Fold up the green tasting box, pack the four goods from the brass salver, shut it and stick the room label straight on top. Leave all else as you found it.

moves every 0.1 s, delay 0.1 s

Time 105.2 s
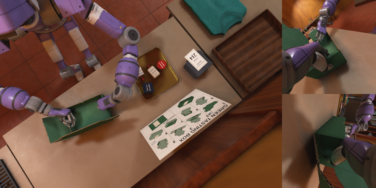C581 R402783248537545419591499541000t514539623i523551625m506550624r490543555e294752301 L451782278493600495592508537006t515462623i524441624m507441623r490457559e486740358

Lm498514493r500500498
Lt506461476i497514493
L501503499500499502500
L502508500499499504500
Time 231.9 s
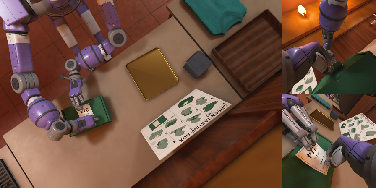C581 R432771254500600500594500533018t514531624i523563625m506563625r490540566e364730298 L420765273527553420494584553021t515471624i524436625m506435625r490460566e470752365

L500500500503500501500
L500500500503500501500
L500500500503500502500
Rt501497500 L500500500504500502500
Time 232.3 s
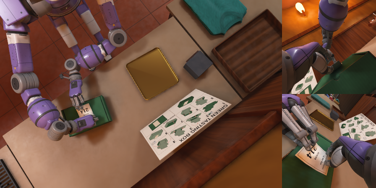C581 R432771254500600500594500533018t515530625i523563625m506563626r490540566e364730298 L420765273526556422493582557021t515471624i524436625m506435625r490460566e470751365

L499500500504500501500
Rm501503501 L500500499503500501500
Rt501499500 L500500500503500501500
L500500500504500501500
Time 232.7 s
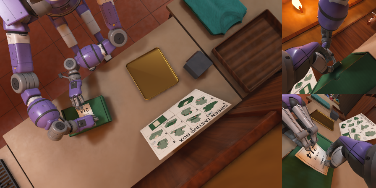C581 R432771254500600500594500533020t515528624i523563625m506563625r490540566e364730298 L420765273525561425491579561021t515471624i524436625m506435625r490460566e470751365

Rt500500501m500503501 L499500500504500501500
Rt500503500i500499500m500499500 L499500500503500502500
R499505500t500508498i500496499m499496499r500500498 L500500500503500502500
Rt500511497i500495499m499495498r500500497 L500501500504500501500e501496498
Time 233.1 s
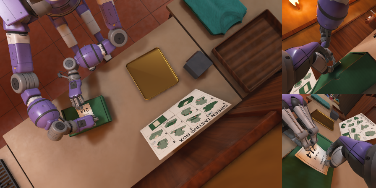C581 R431771254500600500594500533019t516529625i523563625m507564625r490540566e364730298 L420765274524565428490576565021t515471624i524436625m506435625r490460566e470751365

Rt500508498i500497499m500497499r500500497 L500500500503500501500e501495497
Rt500502500i500501500m500501500r500500497 L499500500503500501500
Rt500497501r500500497 L500500500504500501500
Rm500503501r500501498 L500500500504500502500
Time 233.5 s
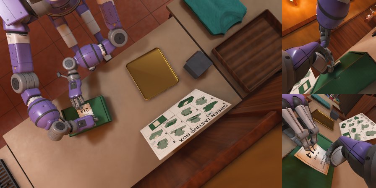C581 R432772254500600500594500533007t516537622i523559624m506559624r490540562e364730298 L419765274523569431488572568021t515471624i524436625m506435625r490460566e471749364

Rt500495501i500503501 L500500500
Rr500500501
Rr500500502
Rt500496501
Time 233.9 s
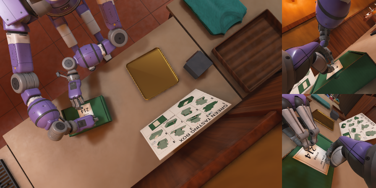C581 R431772254500600500594500533009t516536623i523560624m506560624r490541561e364730298 L419765274521572434487569571021t515471624i524436625m506435625r490460566e471749364

Rm500502501r500500502
R499501500t500496501i501503501 L501496506
R499497500 L503488517
R498494505m500502501r500499501 L512483525
R496492513t499497501i500502501m500502501r500499503 L525482528e530497514
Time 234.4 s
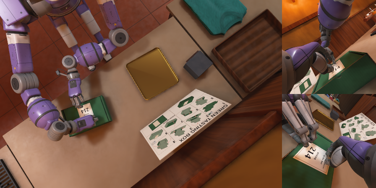C581 R431771254500600500594500533014t516533623i524562625m506562625r490541563e364730298 L420763277521572434487569571021t515471624i524436625m506435625r490460566e472749365

R494496520e476505503 L534485528e537494519
R493503523 L538486526e538493522
R493507519 L540486527e538492526
R497509510 L539486526e536490528
